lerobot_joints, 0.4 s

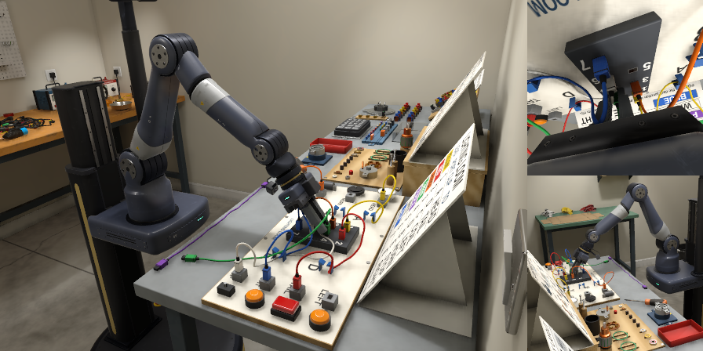R joints 3 36 88 6 21 -8, 642 -26 56, 58 0 -81, 0 100 0, 14. Torso joints 440. Base. Camera 924 -781 511, -46 81 -37, 88 48 -6
{"j1.pos": 3.4, "j2.pos": 35.8, "j3.pos": 87.6, "j4.pos": 5.9, "j5.pos": 21.0, "j6.pos": -8.0, "grip.pos": 12, "t1.pos": 439.7, "forward.pos": 0.0, "left.pos": 0.0, "turn_left.pos": 0.0}

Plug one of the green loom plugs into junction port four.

{"j1.pos": 3.4, "j2.pos": 38.1, "j3.pos": 87.1, "j4.pos": 6.3, "j5.pos": 20.1, "j6.pos": -8.4, "grip.pos": 0, "t1.pos": 439.0, "forward.pos": 0.0, "left.pos": -0.1, "turn_left.pos": 0.0}
